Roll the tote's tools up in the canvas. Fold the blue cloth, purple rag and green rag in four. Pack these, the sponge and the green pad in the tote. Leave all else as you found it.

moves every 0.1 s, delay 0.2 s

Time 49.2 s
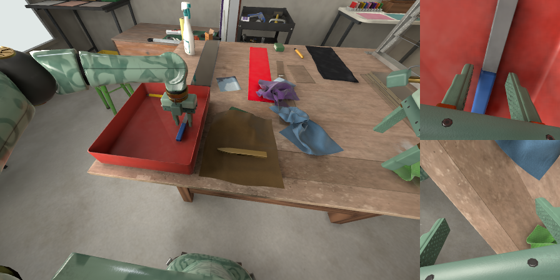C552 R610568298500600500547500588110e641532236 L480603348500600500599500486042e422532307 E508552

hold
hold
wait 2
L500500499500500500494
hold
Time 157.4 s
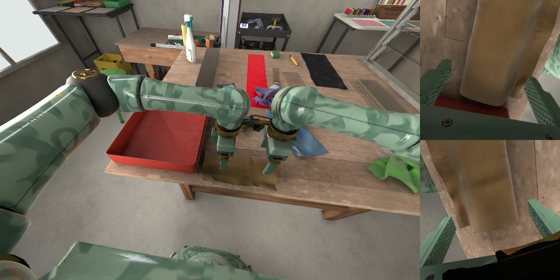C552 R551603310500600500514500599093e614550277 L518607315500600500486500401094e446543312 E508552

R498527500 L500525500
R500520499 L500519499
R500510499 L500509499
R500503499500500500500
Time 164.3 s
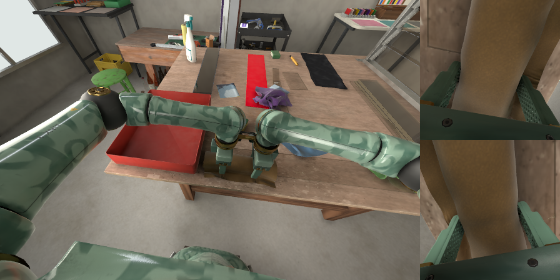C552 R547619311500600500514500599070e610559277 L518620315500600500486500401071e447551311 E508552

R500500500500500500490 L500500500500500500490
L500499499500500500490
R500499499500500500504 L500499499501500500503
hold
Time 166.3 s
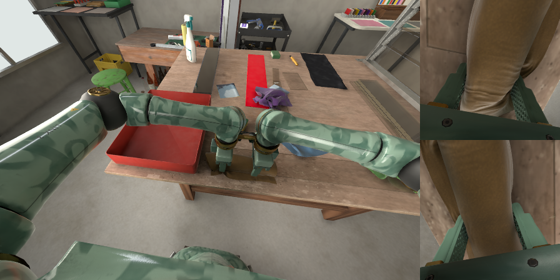C552 R547618311500600500515500599052e610559277 L517620315500600499485499401052e447551311 E508552

R500501500500500500500
hold
hold
R500500500 L500500500
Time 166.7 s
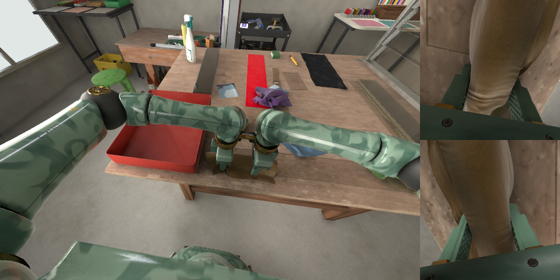C552 R547619311500600500514500599043e610559277 L517620315500600500486500401043e447551311 E508552

L500500500500500500503
hold
L500500499500500500497
hold
hold
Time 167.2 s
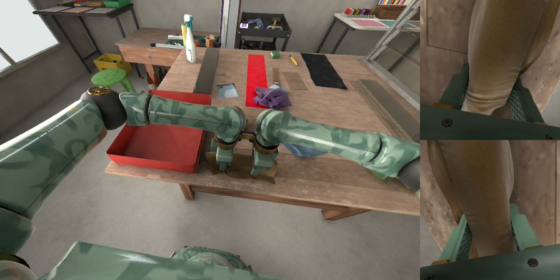C552 R547618311500600500514500599043e610559277 L517620315500600500486500401046e447551311 E508552

R500500499500500500503 L500499500
hold
R500499500500500500497
R500499500500500500490 L500500500500500500490
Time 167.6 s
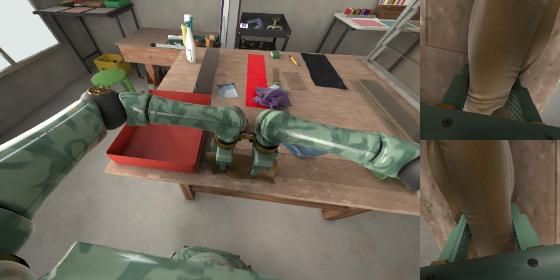C552 R547619311500600500514500599046e610559277 L518620315500600500486500401044e447551311 E508552

R500499500500500500490 L500500500500500500490
R500500499500500500490 L500500500500500500490
R500500500500500500490 L500500499500500500490
R500501499500499500490 L500500500501500500490
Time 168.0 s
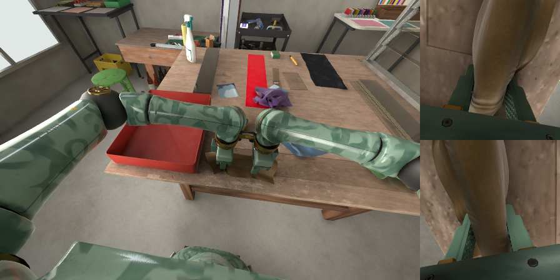C552 R547618311500600499514501599034e610559277 L518620315500600500486500401034e447551311 E508552

R499501499500499500490 L501501500500500500490
R499502499500500500490 L500502500500500500490
R500500501501500500490 L500500500500500500490
L500499503501500500490
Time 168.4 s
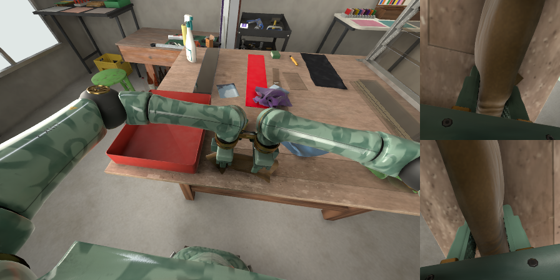C552 R547618312500600500515500599029e610559277 L518619315500600500486500401023e447551311 E508552

R501501502501500500490 L500500501501500500490
R500502499500500500490 L500499500501500500490
R500502499500500500490 L500499500500500500491
hold
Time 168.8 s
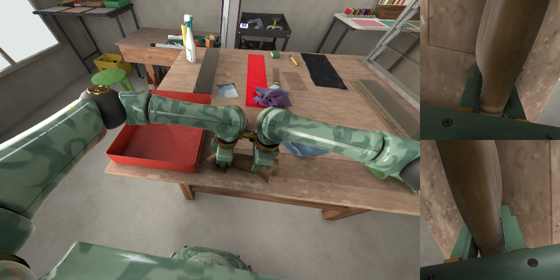C552 R547617312500600501515499599025e611559277 L517619315500600500486500401019e447551311 E508552

hold
hold
R500500500 L500497500
R500498500 L500495500
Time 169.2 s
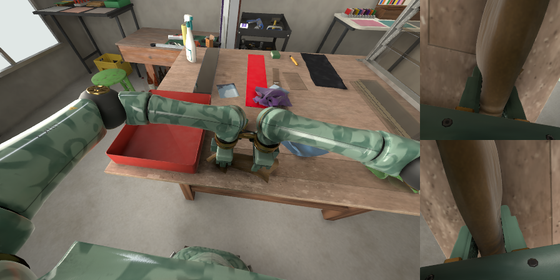C552 R547617312500600501515499599025e610559277 L518619315500600500486500401019e447551311 E508552

R500494500 L500491499
R501491499 L500489499
R501489499 L500488499
R500489499 L500488499
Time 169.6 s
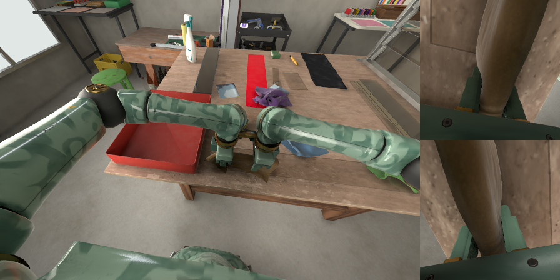C552 R547616312500600500515500599025e611558277 L517617315500600500486500401019e447549311 E508552

R499488500 L500488499
R499488500 L500488500
R500488500 L500488499
R500489500 L500488499
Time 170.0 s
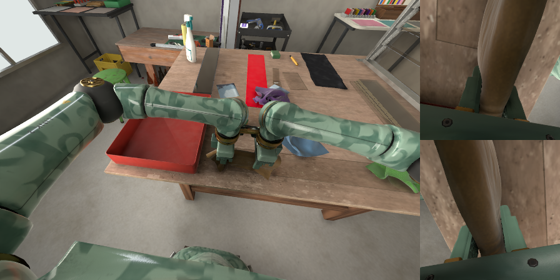C552 R547612312500600501515499599025e611555278 L517613315499600500486500401019e447546312 E508552

R500489500 L500487499
R500489500 L500488499
R500491500 L500490499
R500494499 L500493499
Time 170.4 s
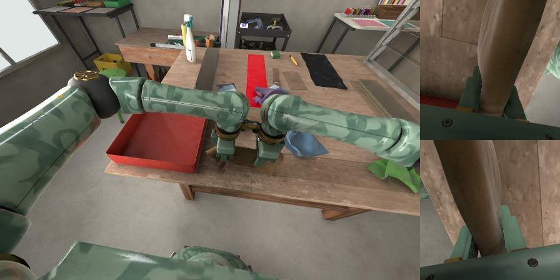C552 R547607312500600501515499599025e612552279 L517608315500600500486500401019e446543312 E508552

R500496500 L500495499
R500498500
hold
hold
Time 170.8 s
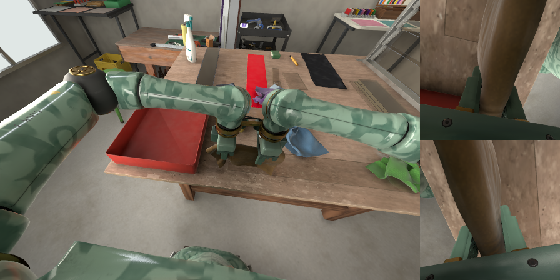C552 R547604312499600500515500599025e612550279 L517605315499600500486500401019e446541312 E508552

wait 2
R500499502500498499500 L500498499500498500500
R500497505500495499500 L500497499500495500500
R499495508500492500500 L500496499500492499500
R499494510500490500500 L500495499500490499500
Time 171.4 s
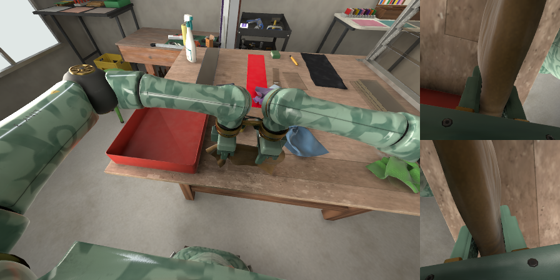C552 R547604313500600500511500599025e611549279 L517605315499600501490500401019e447540312 E508552

R498494510500489500500 L499495498500489500500
R497495510501489500500 L499496498500489500500
R497497510501489500500 L499498497500489500500
R496498509500488500500 L499499496499488499500
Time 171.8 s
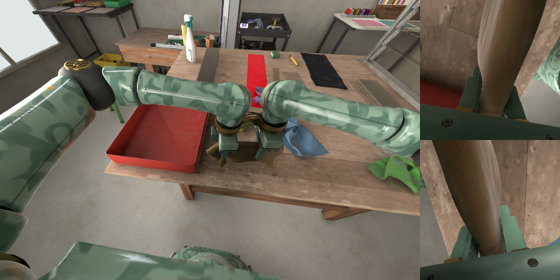C552 R547602317500600500498500600025e610549281 L517603315499600501503501400019e446538313 E508552

R495499509500488500500 L499499496499488499500
R494499509501489500500 L499499497500489500500
R494500509501489501500 L498499497500489500500
R493499508500488501500 L498499497500488500500
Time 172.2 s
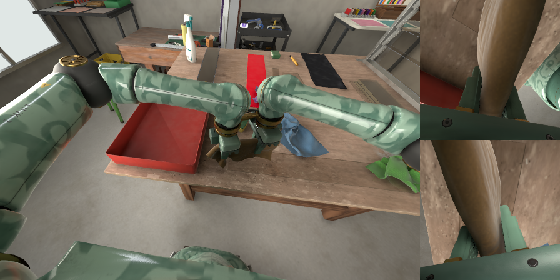C552 R546601321501600500481500598025e607550282 L517603314500600500520500402019e446536313 E508552

R492499509500488500500 L498499497500488500500
R492499509501489500500 L498499497500488500500
R491500508501489501500 L498499497499489499500
R491499508500489501500 L497499498499489499500
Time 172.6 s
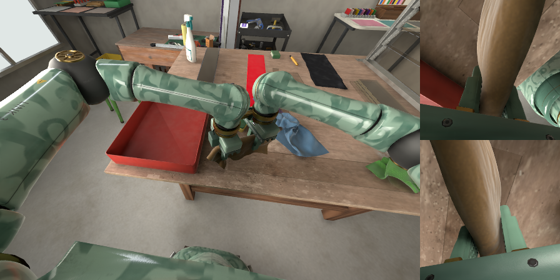C552 R543601325501600500465500594025e603551284 L516603313499600501536501407019e445534313 E508552

R489499509500488500500 L497499498500488500500
R489499509501488500500 L497499498500488500500
R489500508501489500500 L497499498500489500500
R488500508500489501500 L496499498500489500500
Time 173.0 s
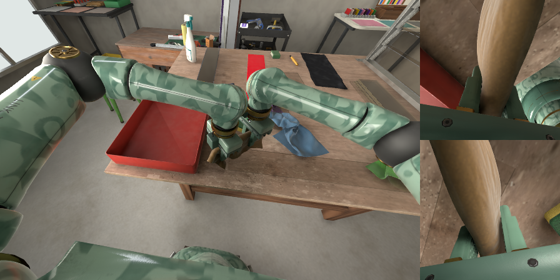C552 R539601328500600500449500586025e599552286 L514603313499600500552501414019e444533312 E508552

R487499508500489501500 L496499499500489500500
R486499508501489500500e484506504 L496499499500489499500
R486499508501489500500 L496499499500489499500
R485499508501489500500 L495499499500488500500
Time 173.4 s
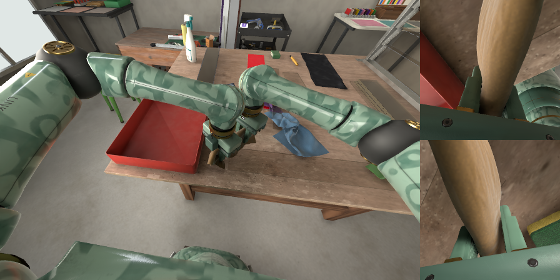C552 R535601332500600500436500577025e593553288 L513603312499600500565501424019e443531312 E508552

R485499508501489500500 L495499500500488500500
R484500508500489500500 L495499500500489500500
R484499508500489501500 L494499500500489499500
R484499507501490501500 L494499500500490499500
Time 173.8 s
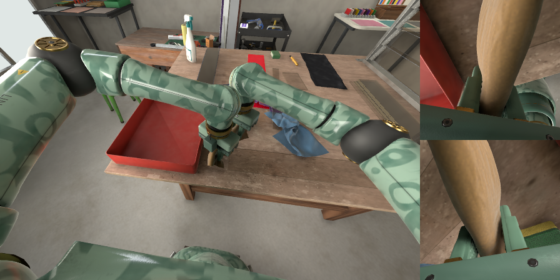C552 R529602335500600500424500564025e586555290 L511603313499600500577501436019e442530312 E508552

R489499504501494500500 L497499500500494500500
hold
R499499500 L501499499500500500500
hold
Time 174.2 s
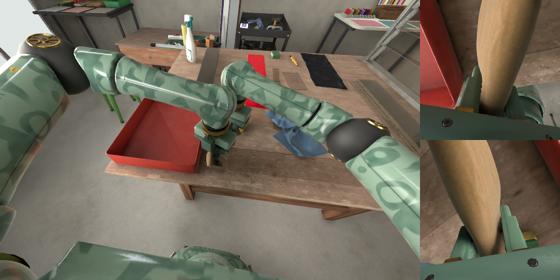C552 R524602338501600500416501554025e579556292 L509603313499600500584500446019e440528312 E508552

hold
R492498502500497501500 L498499499500496500500
R485498505500492502500 L495500500500491500500
R481498507501490501500 L493500500500489499500e493502500
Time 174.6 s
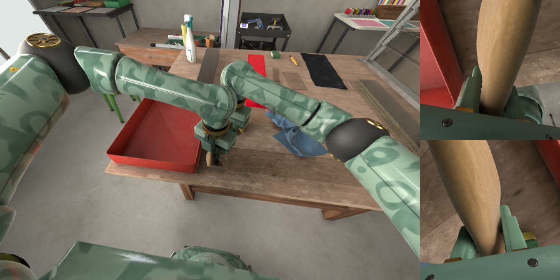C552 R523602338500600500415500552025e578556292 L508603313499600500586501449019e439528312 E508552

R481498507501491501500 L493499501500490499500
R482498507501491501500 L494499501500490500500
R482498507501491501500 L494499501500490500500
R484499505501492502500 L495500500500492501500
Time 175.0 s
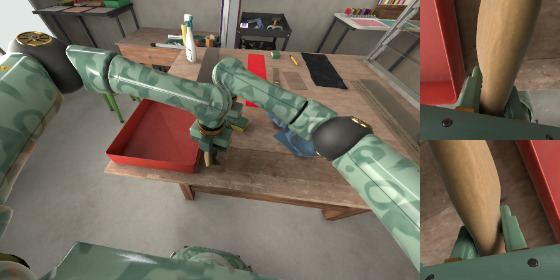C552 R517601340499600500409499541025e572555293 L506603313500600500592500461019e437528312 E508552

R487499504502494504500 L495501500501494504500
R492500503503497508500 L497501500502497507500
R496500501504499511500 L498501499503499510500
R497500500504501512500 L499501499503500511500
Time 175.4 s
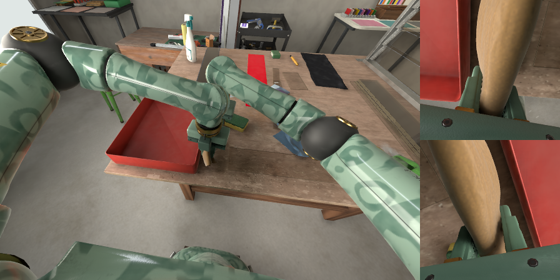C552 R511601343496600501404496529026e566556293 L503603314496600501596504472019e437526311 E508552

R498500500503501512500 L499501499503501511500
R498500500503501512500 L499501499503501511500
R498501500503502512500 L499502499503501512500
R499501500503502512500 L499502498503501512500
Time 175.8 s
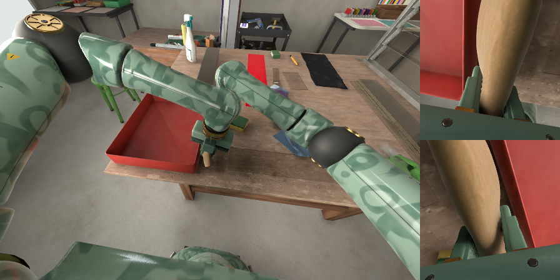C552 R510602343480598505406479527025e572561291 L502604314481598505594520474019e445522311 E508552

R499501500504501512500 L499502498503501511500
R498500500504501512500 L499502499503501511500
R498501500503501512500 L499502499503501512500
R499501500503502513500 L500502499503501512500
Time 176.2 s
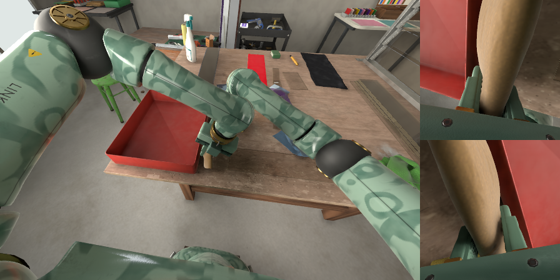C552 R510603343463592511411461526025e580569287 L501605315463592510589538475019e458519310 E508552

R499501500503502513500 L500502499503501511500
R499501500503501512500 L500502499504501511500
R498501500503501512500 L499503499503501511500
R499502499503501512500 L499503498503500511500e522511494
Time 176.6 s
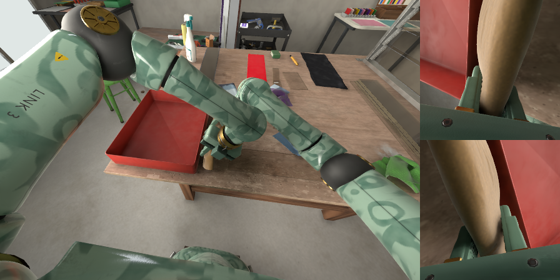C552 R509604343448584515419446524025e584576282 L501606315449585515581553477019e469519307 E508552

R499502499503501512500 L500504498503500511500e520516495
R499502500503501513500 L500504499504501512500e519519495
R499503500503502512500 L500504499503501511500e518518495
R499501500503502510500 L500503499502501509500e513515496
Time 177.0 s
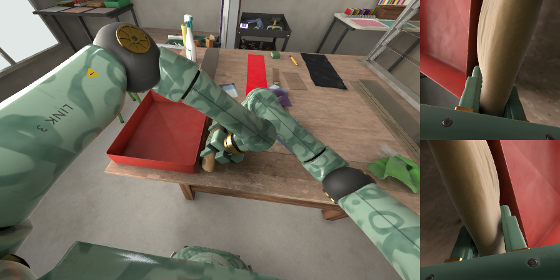C552 R509606343435574518429433521025e587583276 L501608315436574518572567480019e478525305 E508552

R499500500502501508500 L500502499502501507500
hold
hold
hold
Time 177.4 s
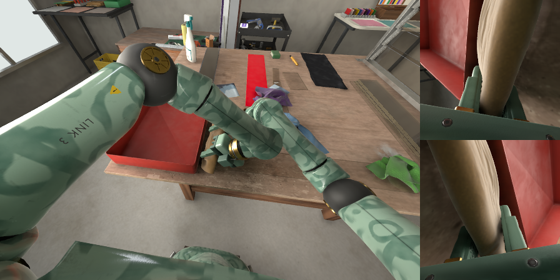C552 R509607343428567521436425519025e587586273 L500609315429567521565574482019e481528304 E508552

R499500499 L500502498e497507502
R499502499 L500504498e496511503
R499504499 L500506498499500500500e497514503
R499505499 L501507499e498513502
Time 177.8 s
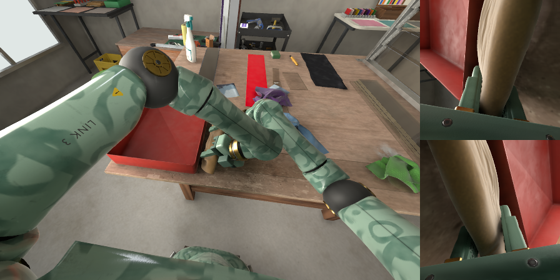C552 R509608343428566521436425519025e587587272 L500609315428567521564574482019e482529304 E508552

R500506499 L501508498e499513501
R501505498 L502508498e501512500
R503504497 L504507498e501513500
R505503498 L507505498e503512499
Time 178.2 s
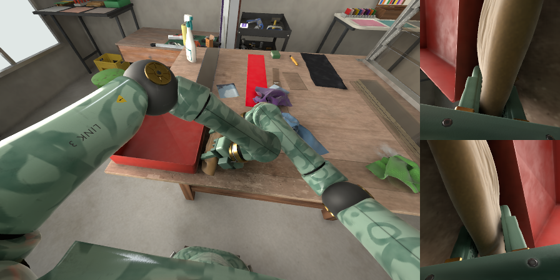C552 R509611343428566521436425519025e587588271 L500612315428567520564575482019e480534304 E508552

R506502497 L508504497e504510498
R506502497 L508504497
R507502497 L508504497
R506501497 L507503497
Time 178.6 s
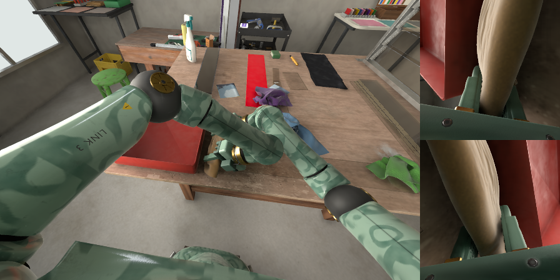C552 R512612342428567521436425519025e588589270 L503614314428567520564574482019e481538304 E508552

R505500497 L506502497
R503500498 L505502498
R502500499
R500499499
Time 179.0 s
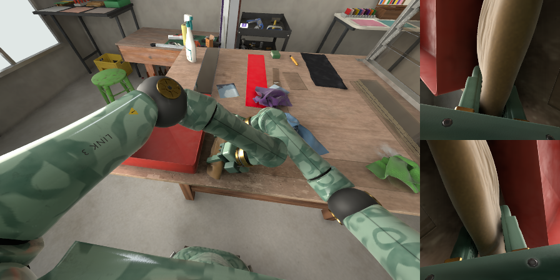C552 R515614341428566521436425519025e590590268 L506615313428567520564574482019e484540302 E508552

hold
hold
L501501499
R500500499 L501502499
R501501499499500501500 L502502499
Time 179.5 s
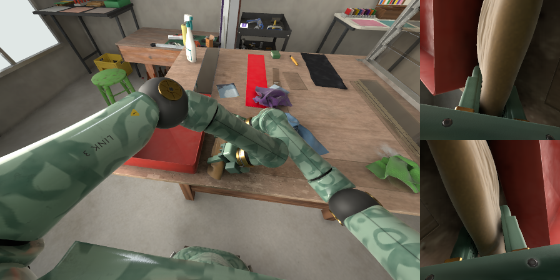C552 R515614341428566521436425519025e591590268 L506616313428567520564574482019e484541302 E508552

R501501499 L502503499
R500501499 L502503499e498509500
R500501499499501501500 L502503499e498511500
R500501499 L501503499e499509500
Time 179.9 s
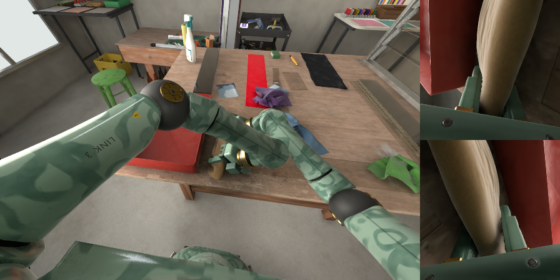C552 R516615341428566521436425519025e591590268 L507617313428567520564575482019e485542302 E508552

R500499499500500500500 L500499499e500499500
R499498499500500500500
hold
R499499499
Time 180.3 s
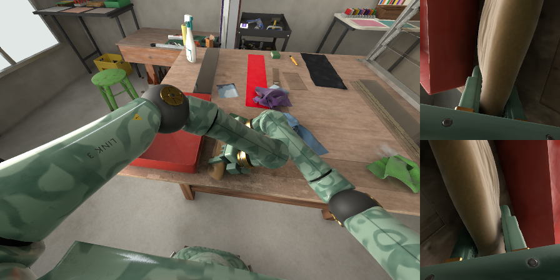C552 R516616341428566521436425518025e591590267 L507617313428567520564575482019e484543302 E508552

hold
hold
R498497500499501501510 L498499500500500500510
R497495500499501501517 L497497500500500500517
R498494500 L498494501
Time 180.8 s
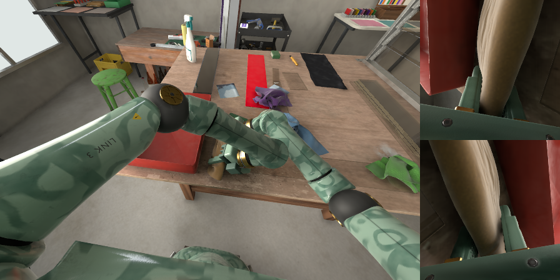C552 R516616341428566521436425519028e591590267 L507617313428567520564574482019e484543302 E508552

R501494500 L500496500
R504493499 L503494499
R507493497 L506493497
R508493497 L507493497
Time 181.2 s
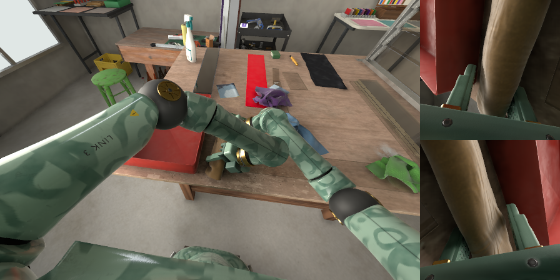C552 R516613341428566521437425520042e591589268 L507615313428567520564574482036e484541302 E508552

R508493497500500500504 L507493497500500501504
R507493498 L507494497
R507493497 L508494497500500500505
R507493497 L508493498
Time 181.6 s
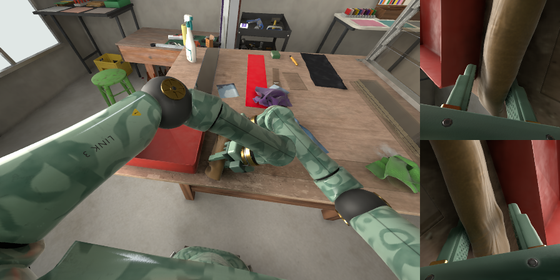C552 R519611340428566521437425520046e594589267 L509612312428566520564575482040e486539301 E508552

R508494498500500500503 L507493498
R508493498 L507493497
R507493498 L507493497500501500504
R507493497 L507493497
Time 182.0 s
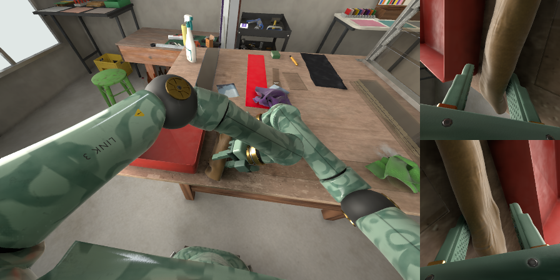C552 R522608340428566521437425520049e596588267 L512610311428567520564575482041e489538300 E508552

R507493497500500500503 L506493497
R506492497 L506493498e504500498
R506493498 L507493498500500500503e502504499
R507494498 L507493497e502505499
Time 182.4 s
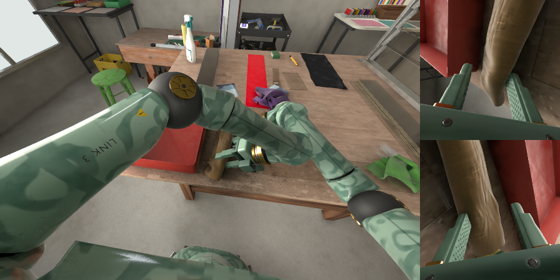C552 R525605339428566521437425520052e599587266 L515607310428567521564575481045e491536298 E508552

R507493498499499500503 L507493497e502505499
R505494497 L505494498e502505499
R504496498500500500500 L504496499e500505499
hold
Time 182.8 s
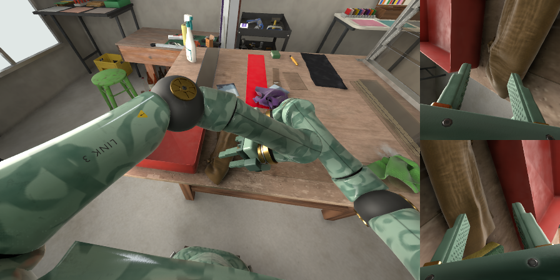C552 R527602338428566520437425520055e602585266 L518604309428567520564575481048e492537297 E508552

L500499499501500500500
hold
hold
R506494499497501498500 L499495500497500497500
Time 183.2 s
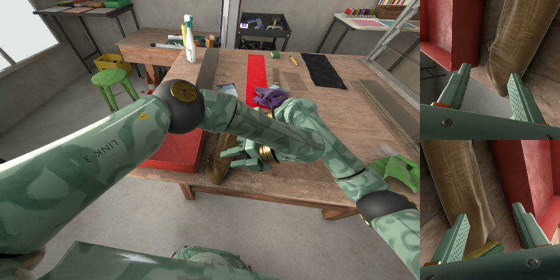C552 R528602338428566521437425520055e603585266 L519604309428566521564575481048e492539297 E508552

R513488498494503496497 L498489501495501494500
R521480497491504493500 L496482503492502490500e476483516
R527476495488505491500 L495478503489503487497e470480518
R531474494486505490500 L493477505488503486500e464480518
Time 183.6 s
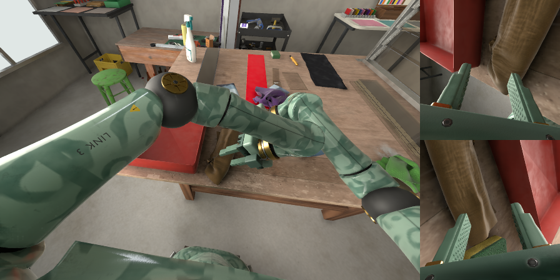C552 R533598337432571518434430528052e606580268 L518600310434573517569568476048e486535301 E508552

R531476493486506490496 L490478506488504486500e462486517
R527482493488507491500 L488483507490508489500e464492514
R522488494491509491500 L487487507492512492500e468497511
R519492494493509492500 L487490507493515493500e470501509
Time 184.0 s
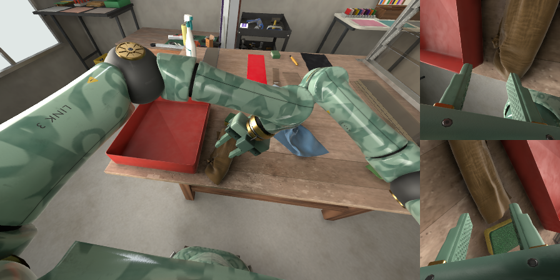C552 R544589335442581511430444544048e612569271 L515592312449586509578550463045e475529307 E508552

R518493494494510493495 L485491508493516494496
R518494494494510493500 L483493509494517494500
R518495493495510492500 L483494509494517494500e468504505
R518496492495510492500 L482494509494517494500
